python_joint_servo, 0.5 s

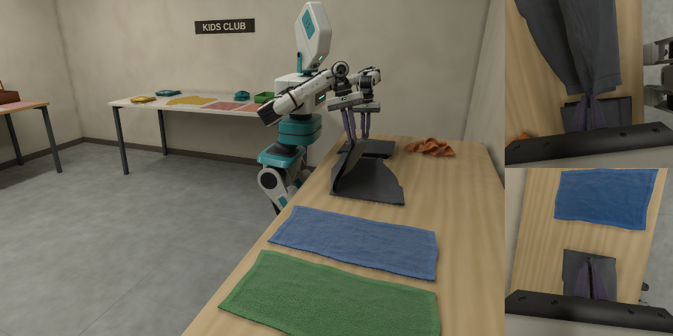R joints 94 85 -61 113 87 -109 -66, 395 -468 1043, 28 -15 -95, -96 -4 -28, 6. L joints 101 9 -89 99 -82 91 1, 385 -32 935, 6 0 -100, -100 -1 -6, 8. Torso joints 300. Base. Camera 614 -1796 1436, -41 84 -36, 90 43 -3
right.servo_j([1.632, 1.490, -1.068, 1.977, 1.526, -1.904, -1.160])
right.gripper.move(0.006)
left.servo_j([1.763, 0.154, -1.550, 1.736, -1.436, 1.587, 0.019])
left.gripper.move(0.008)
torso.move(0.300)
base.move(0.000, 0.000, 0.000)

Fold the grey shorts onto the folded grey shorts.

right.servo_j([1.573, 1.355, -1.109, 1.804, 1.456, -1.872, -1.194])
right.gripper.move(0.000)
left.servo_j([1.717, 0.142, -1.566, 1.631, -1.421, 1.589, -0.075])
left.gripper.move(0.005)
